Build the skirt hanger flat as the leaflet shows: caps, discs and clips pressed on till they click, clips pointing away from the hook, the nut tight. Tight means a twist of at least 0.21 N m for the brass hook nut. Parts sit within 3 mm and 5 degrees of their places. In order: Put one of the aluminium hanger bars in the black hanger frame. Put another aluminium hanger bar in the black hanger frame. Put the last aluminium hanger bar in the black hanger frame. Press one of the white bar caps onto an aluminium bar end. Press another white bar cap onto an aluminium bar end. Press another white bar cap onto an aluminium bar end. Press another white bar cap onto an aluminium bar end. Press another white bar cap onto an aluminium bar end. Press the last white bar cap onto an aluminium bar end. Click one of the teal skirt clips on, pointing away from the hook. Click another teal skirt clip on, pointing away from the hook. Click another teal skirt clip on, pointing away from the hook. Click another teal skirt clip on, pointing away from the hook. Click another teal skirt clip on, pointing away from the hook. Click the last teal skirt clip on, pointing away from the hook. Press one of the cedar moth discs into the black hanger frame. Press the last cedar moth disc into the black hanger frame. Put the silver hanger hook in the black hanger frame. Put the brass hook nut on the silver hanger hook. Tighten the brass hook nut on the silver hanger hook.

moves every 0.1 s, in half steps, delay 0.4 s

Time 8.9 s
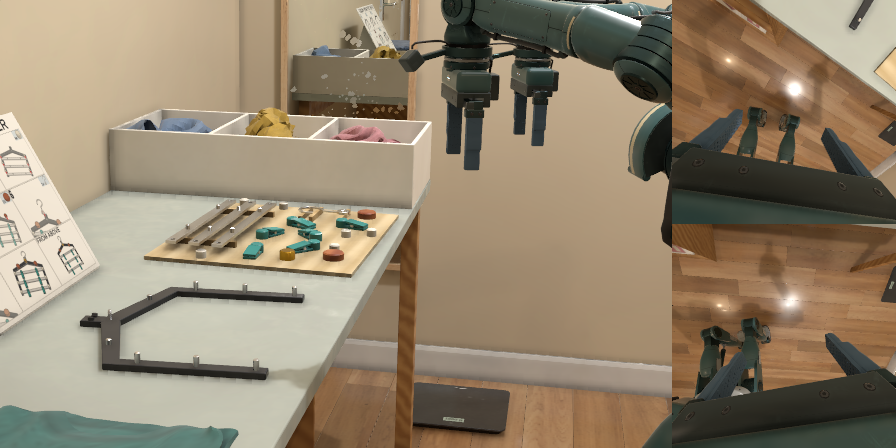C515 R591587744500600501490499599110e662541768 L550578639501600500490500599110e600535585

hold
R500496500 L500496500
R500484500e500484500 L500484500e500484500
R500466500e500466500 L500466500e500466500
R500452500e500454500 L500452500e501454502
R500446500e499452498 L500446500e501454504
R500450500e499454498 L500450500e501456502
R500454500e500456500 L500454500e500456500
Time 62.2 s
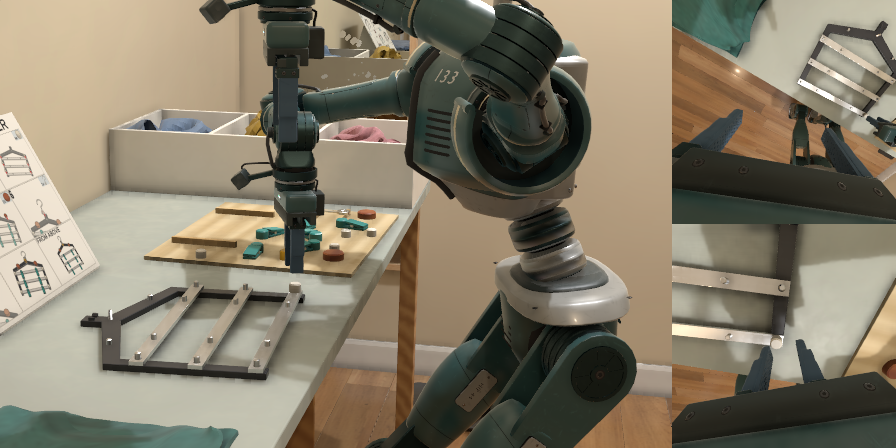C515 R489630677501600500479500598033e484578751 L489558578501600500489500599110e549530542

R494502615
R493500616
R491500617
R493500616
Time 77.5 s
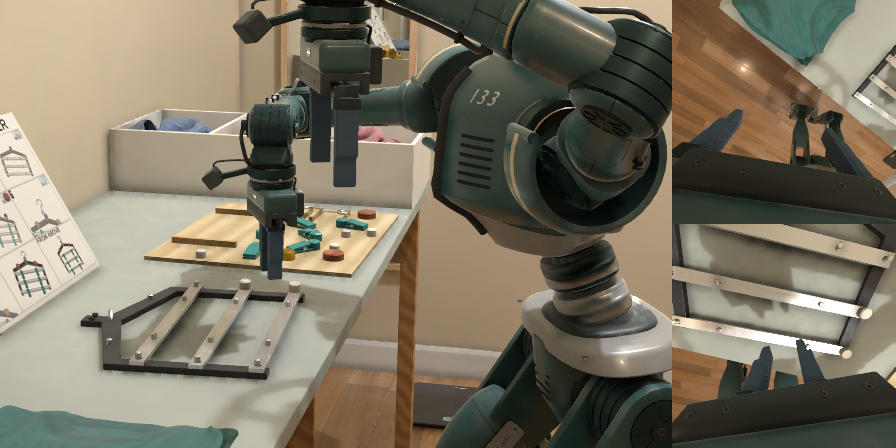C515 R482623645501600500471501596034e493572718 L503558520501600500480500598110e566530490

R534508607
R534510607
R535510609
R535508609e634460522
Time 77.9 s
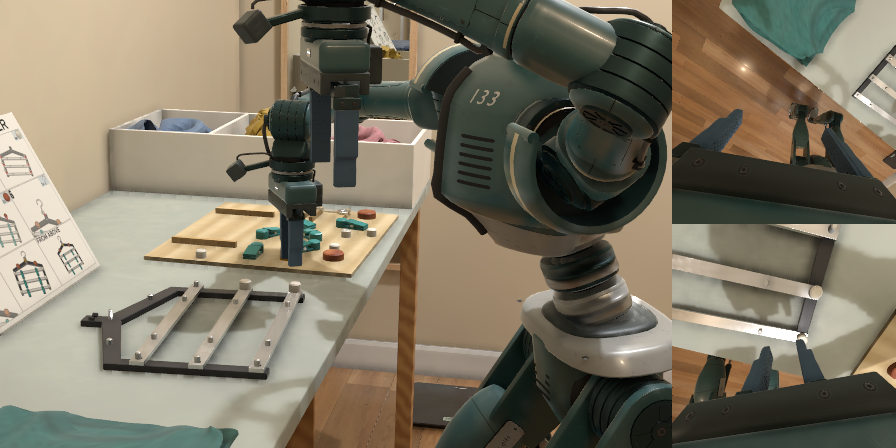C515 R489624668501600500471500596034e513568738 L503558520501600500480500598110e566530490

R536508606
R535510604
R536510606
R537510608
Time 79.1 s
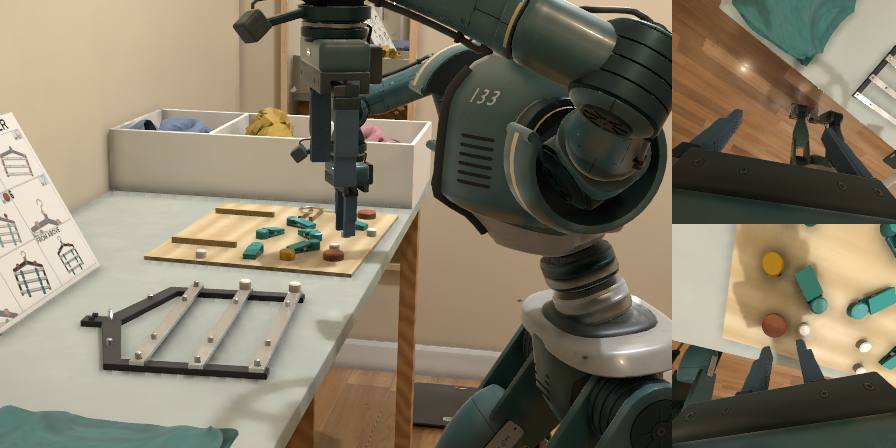C515 R512629735500600501471499596034e581547744 L503558520501600500480500598110e566530490

R528502575e507504497
R520502552e504502499
R512502532500502500500e502502499
R505500513e502502499
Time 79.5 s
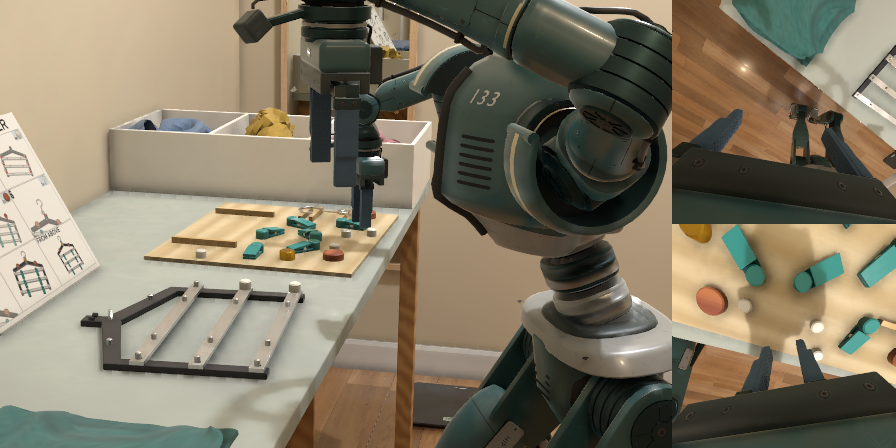C515 R521630757500600501471499596034e587547741 L503558520501600500480500598110e566530490

Re502500499
hold
hold
hold
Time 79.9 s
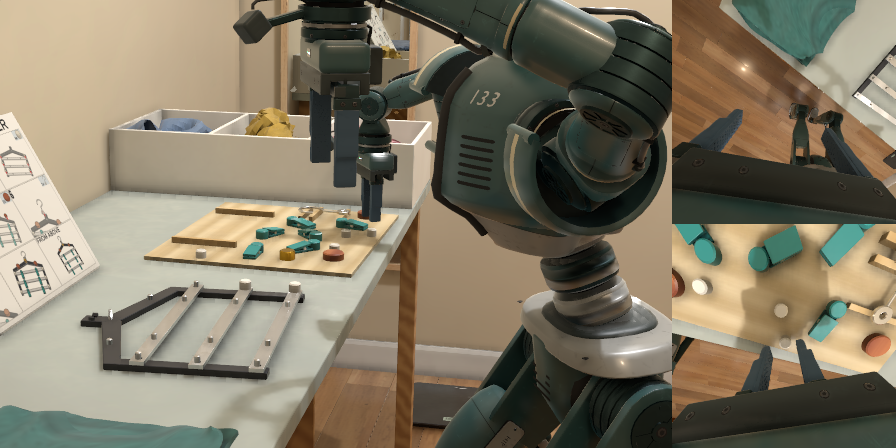C515 R525630768500600501471499596034e588548741 L503558520501600500480500598110e566530490

R499518498
R501534497
R499538498
R500530500
R500518500
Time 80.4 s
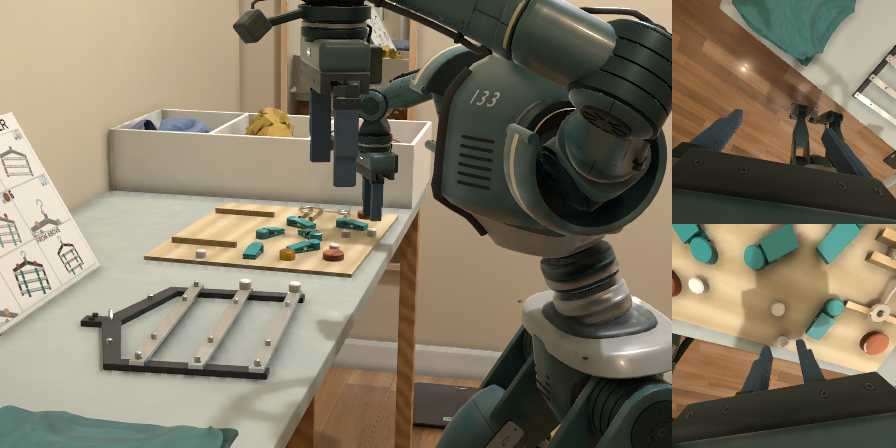C515 R526630769500600501472499596034e588548741 L503558520501600500480500598110e566530490

hold
hold
R500500500500500500475
hold
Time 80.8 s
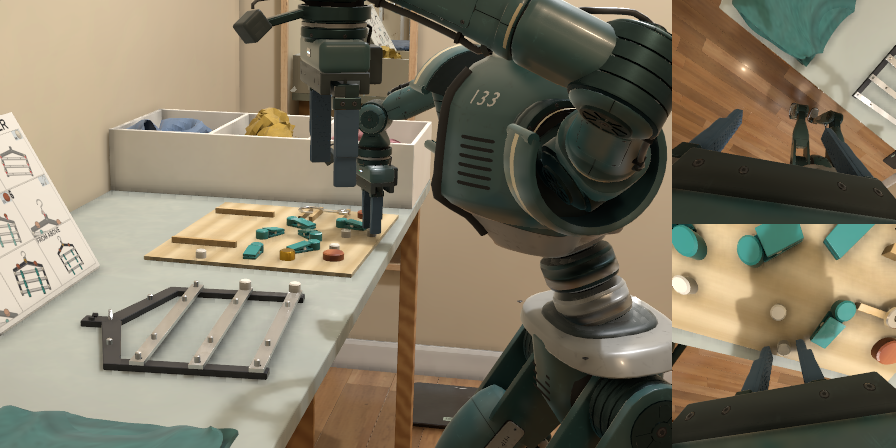C515 R526637769501600501472499596034e586549742 L503558520501600500480500598110e566530490

hold
hold
hold
hold
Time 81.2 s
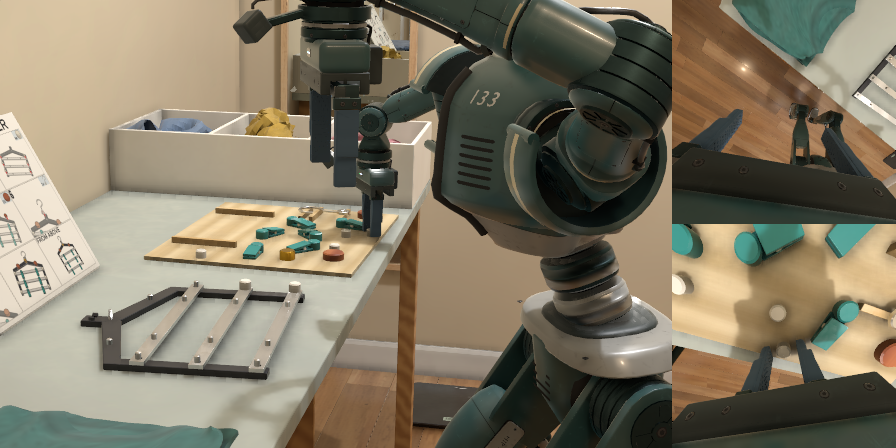C515 R526638769500600501472499596034e586550742 L503558520501600500480500598110e566530490

R500498500
R500490500
R500478500
R499462496
R494454489e512492493
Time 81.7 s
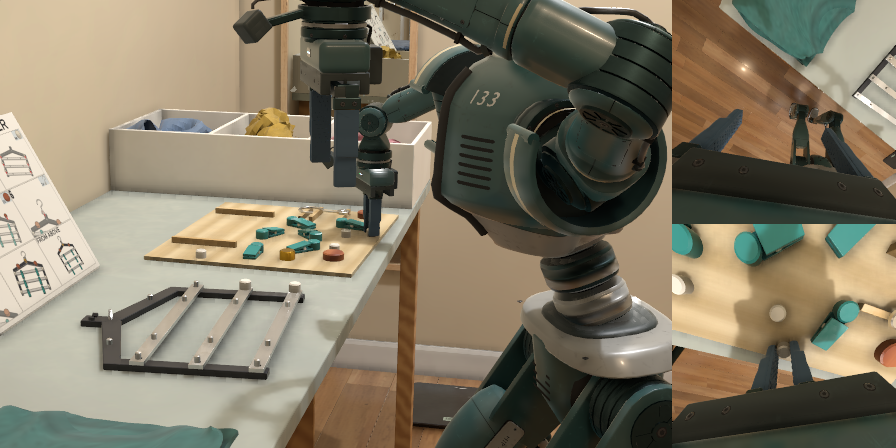C515 R526638769500600501472499596018e586550742 L503558520501600500480500598110e566530490

R483464477
R469480464
R456492446
R445496433
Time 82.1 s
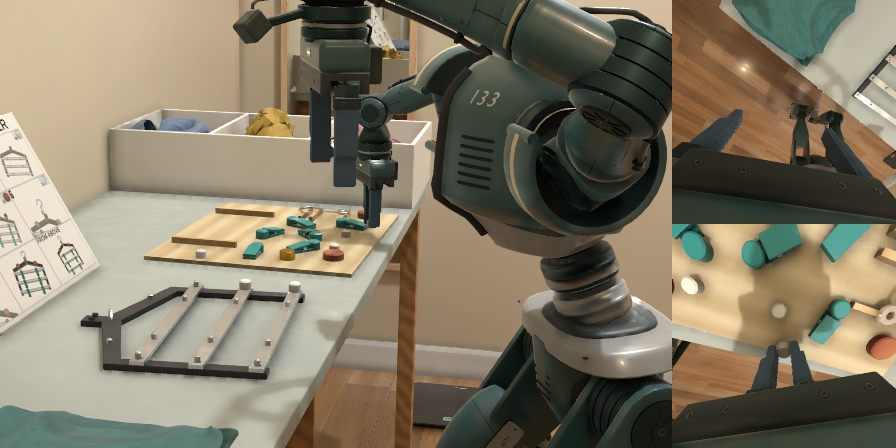C515 R526634769500600501472499596018e587548741 L503558520501600500480500598110e566530490

R435500420
R428500412
R425498409500500500500e436520524
R426498411
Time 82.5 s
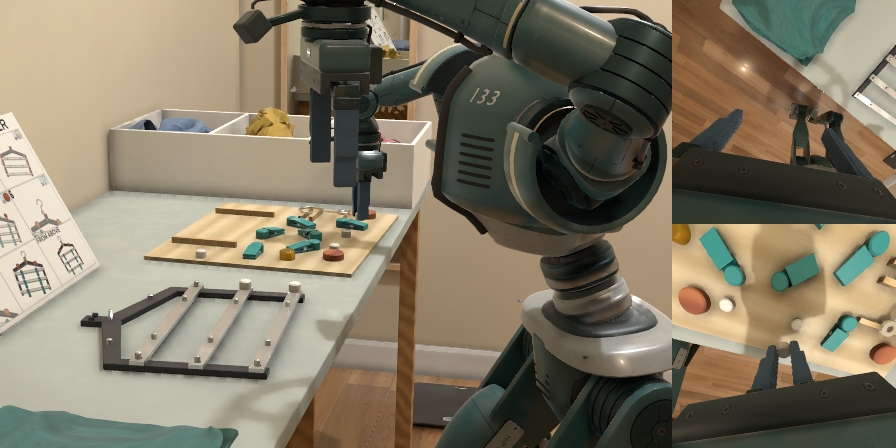C515 R518628760500600501472499596018e586547742 L503558520501600500480500598110e566530490

R426498411
R427498410
R426498411
R426498411
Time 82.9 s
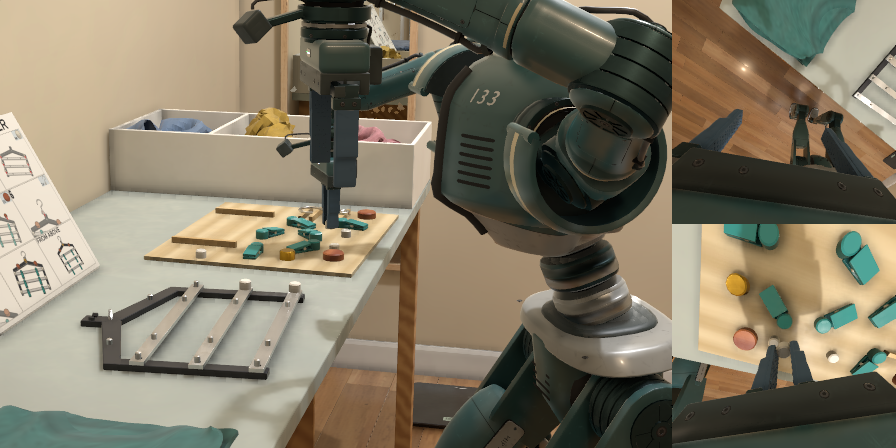C515 R503629742501600501472499596018e575549746 L503558520501600500480500598110e566530490

R426498411
R426498411
R424498411
R423498409
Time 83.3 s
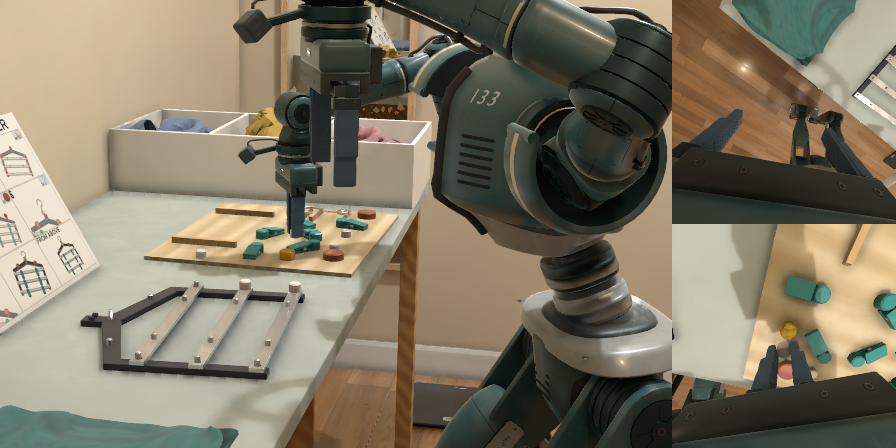C515 R489628726501600501472499596018e556554750 L503558520501600500480500598110e566530490

R425498409
R428498412e398526451
R433498418e410518448
R442498430
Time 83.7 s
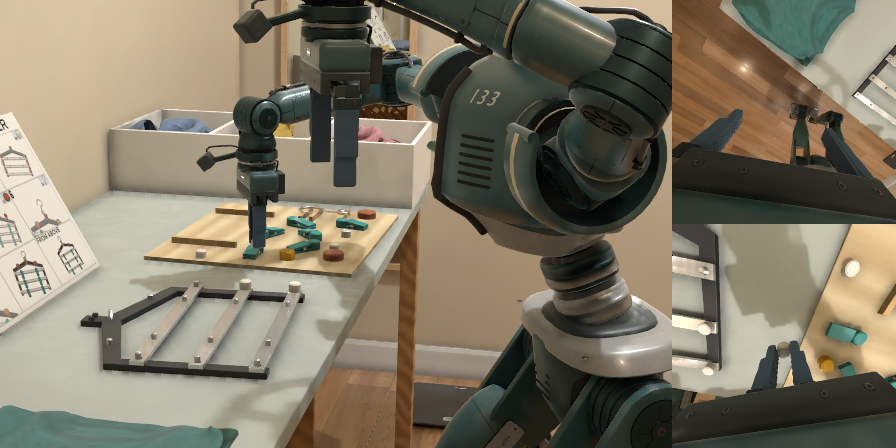C515 R471628705501600500472500596018e534562747 L503558520501600500480500598110e566530490

R455500444
R466504460
R478508476
R489514489
